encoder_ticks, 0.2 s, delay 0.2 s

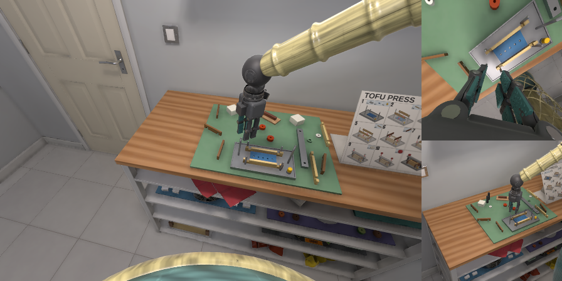R joints 138 24 36 113 -53 -53 -62, 667 -105 171, 0 0 -100, -89 -45 0, 29. Torso joints 648. Base. Camera 132 3 640, 71 3 -70, 5 -100 0
3617,2320,2458,3339,1440,1448,1347,29,648,0,0,2048

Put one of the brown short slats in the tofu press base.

3515,2283,2557,3261,1391,1401,1024,29,648,0,0,2048
